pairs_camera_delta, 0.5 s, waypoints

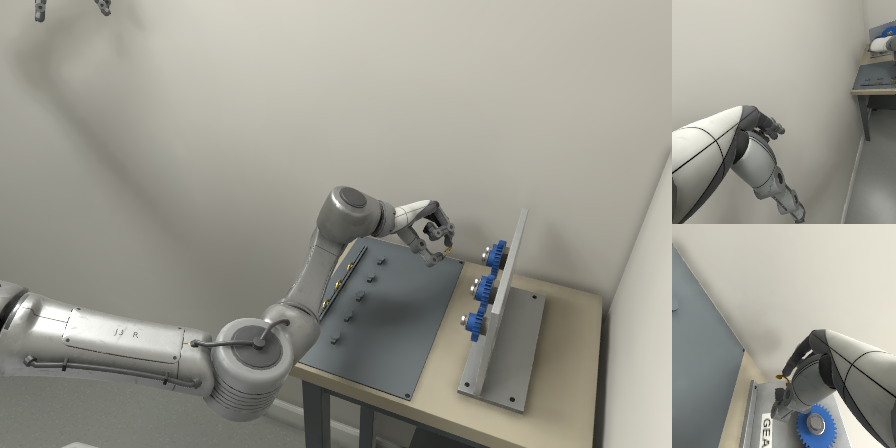R 208 52 1064, 69 69 20, 55 -69 47, 11, tips 17 32 123, 18 69 124, 7 48 69, -11 46 62. L -526 -423 1121, 0 81 58, -87 29 -40, 104, tips 9 10 133, 25 -112 135, 6 -113 135, -11 -113 131. Base. Camera 758, 0 -81 -58

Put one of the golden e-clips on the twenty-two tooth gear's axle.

R: position x=+31 y=-16 z=-19 rotation rx=-6.9 ry=+9.4 rz=-13.6 grip=-11 thumb thumb_x=+0 thumb_y=+4 thumb_z=-1 index index_x=+1 index_y=-5 index_z=-2 middle middle_x=+0 middle_y=+0 middle_z=-1 ring ring_x=+0 ring_y=+0 ring_z=+0 | L: position x=+0 y=+0 z=+0 rotation rx=+0.1 ry=+0.0 rz=+0.0 thumb thumb_x=+0 thumb_y=+0 thumb_z=+0 | base forward=+0 left=+0 turn_left=+0.0
